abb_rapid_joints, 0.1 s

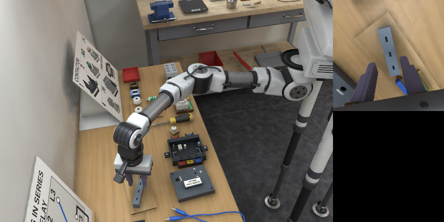R joints -9 99 -92 60 -81 93 -24, 748 411 86, 0 0 -100, 100 5 0, 36. Torso joints 588. Base. Camera 498 966 926, 17 -72 -67, -98 -18 -6
MoveAbsJ [-8.7,99.3,-92.2,59.8,-80.5,92.7,-24.1], vmax, fine, tool0;
g_MoveTo 36.2;
Set_torso [588.3];
Set_base [0.0,0.0,0.0];

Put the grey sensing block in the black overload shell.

MoveAbsJ [-8.5,97.7,-93.1,60.2,-81.5,91.0,-24.3], vmax, fine, tool0;
Set_base [-0.1,0.0,0.0];
